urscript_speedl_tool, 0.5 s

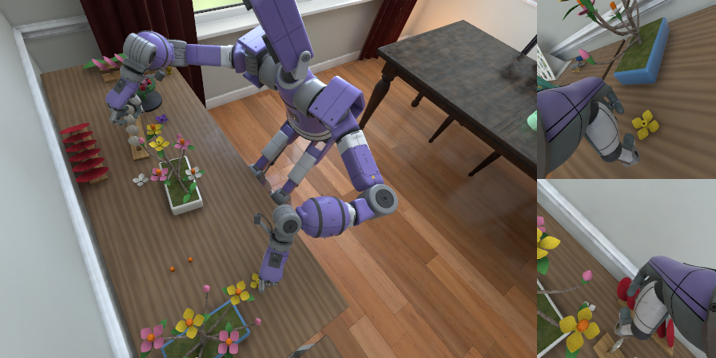R -374 666 642, 0 100 0, -67 -1 -74, 12, tips 17 28 107, 18 66 108, 6 44 74, -10 40 66. L 84 868 223, 0 100 0, 23 0 97, 23, tips 16 -21 107, 16 -74 108, 7 -43 74, -10 -41 66. Base. Camera 923, 9 83 56, 99 -11 0

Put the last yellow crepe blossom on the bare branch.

speedl(in_tool([0.000, 0.000, 0.000, 0.00, 0.00, 0.00]), a=5) # right
rq_move(224) # right
set_thumb([0.000, 0.000, 0.000]) # right
set_index([0.000, 0.000, 0.000]) # right
set_middle([0.000, 0.000, 0.000]) # right
set_ring([0.000, 0.000, 0.000]) # right
speedl(in_tool([0.000, -0.012, 0.029, 0.01, 0.01, -0.10]), a=5) # left
rq_move(186) # left
set_thumb([0.000, 0.002, 0.000]) # left
set_index([0.000, 0.000, 0.000]) # left
set_middle([0.000, 0.000, 0.000]) # left
set_ring([0.000, 0.000, 0.000]) # left
set_base([0.000, 0.000, 0.000])
